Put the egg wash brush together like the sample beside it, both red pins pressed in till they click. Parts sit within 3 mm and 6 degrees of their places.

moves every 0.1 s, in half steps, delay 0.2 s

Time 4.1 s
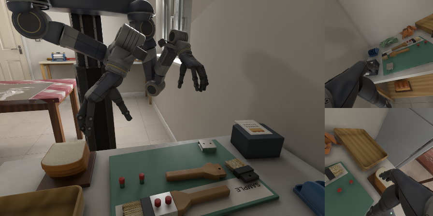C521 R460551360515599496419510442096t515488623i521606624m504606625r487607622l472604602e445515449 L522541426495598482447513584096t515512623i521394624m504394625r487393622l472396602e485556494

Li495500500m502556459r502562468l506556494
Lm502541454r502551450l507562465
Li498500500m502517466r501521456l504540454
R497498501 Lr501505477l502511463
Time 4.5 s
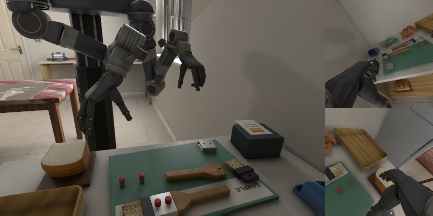C521 R459551360515599496419510442096t515488623i521606624m504606625r487607622l472604602e445515449 L522541426495598482447513584073t515512623i516395624m506453589r489456593l477450597e485556494

Ll501500487
Lr501500498l500499496
Lr500500498l500499498
R497500501i501500500r500487501l500497502 Lr500500498
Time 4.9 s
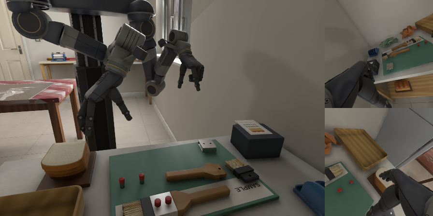C521 R459551360515599496419510442096t515488623i521606624m504606625r487607622l472604602e445515449 L522541426495598482447513584072t515512623i516395624m506457575r490460569l478462561e485556494

Ri502500500m501500500r500460494l502476507 Lr500500498
Rm502500500r502439468l506444494 Lr500500498
Ri502500500m502500500r503448451l507438465 Lr500500498
Rr502474452l505460454
Rr501495473l502489463
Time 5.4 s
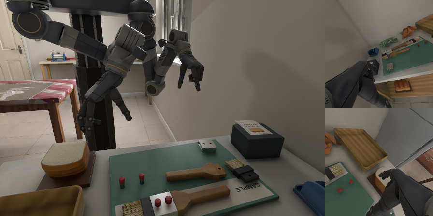C521 R459551360515599496419510442096t515488623i523605624m506606625r489546594l477550597e445515449 L522541426495598482447513584072t515512623i516395624m506457575r490460567l478461560e485556494

Rr500500490l500500487
Rt500501501i500497501m500498500r500500497l500501494 Lt500498500i500501500
R505500499498496499500t500510501i500487501m500490500 L500502493500502500500t500490501i499509501
R518504497497488498500t500511501i500485501m500488500 L503508483501506503500t500491501i500511501
